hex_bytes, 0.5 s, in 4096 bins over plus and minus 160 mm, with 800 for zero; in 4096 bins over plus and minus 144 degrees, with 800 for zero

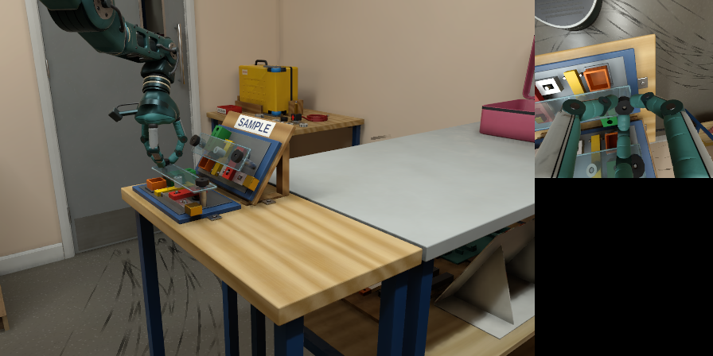R -246 270 1045, 1 99 10, 7 -11 99, 20, tips 0 -18 151, 16 9 151, -16 10 152. Base. Camera 1192, 0 29 96, 100 1 0

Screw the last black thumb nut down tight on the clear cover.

8048028028007ABB2FF628007B38258478278397B682B844800800800
